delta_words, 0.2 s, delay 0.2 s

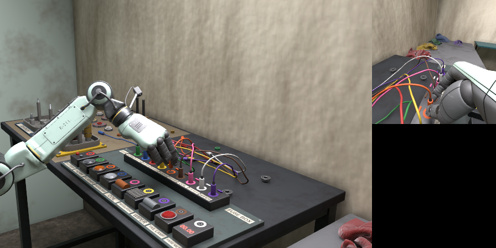R -38 398 1043, 45 85 26, 62 -9 -78, 1, tips 17 41 149, 21 69 150, 8 53 80, -13 50 71. Base. Camera 476, 1 27 96, 100 -2 0

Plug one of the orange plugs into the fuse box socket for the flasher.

R right 1 up 1 close 1t501505499i500497499m500500501r500500500 B500500500
